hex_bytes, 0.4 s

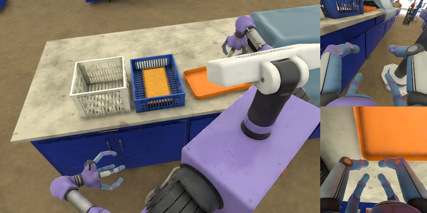R 444 913 1259, -4 97 23, -86 -16 48, 47, tips 0 -34 179, 33 0 178, 0 33 178, -33 0 179. L -288 1056 512, 80 34 49, 56 -72 -41, 117, tips 0 68 179, 68 0 179, 0 -68 179, -68 0 179. Camera 1854, -4 75 66, 100 5 0

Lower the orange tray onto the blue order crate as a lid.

8217EA89D800800800C3280080D7FF7ED8007FA8007ED7FA8108007FF8008007FF800800800665800800800800800800800800800800800800
